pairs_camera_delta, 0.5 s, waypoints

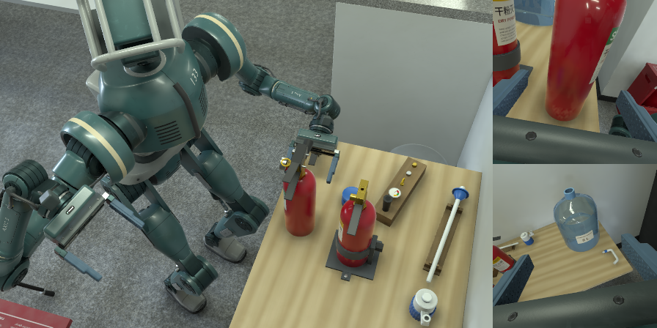R -237 155 958, 80 60 1, -53 72 -45, 110. L 170 27 1445, -30 91 -30, -94 -23 27, 110. Base. Camera 1321, -9 -60 -80

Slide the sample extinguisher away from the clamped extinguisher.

L: position x=-25 y=+78 z=-27 | base forward=+0 left=+0 turn_left=+0.0
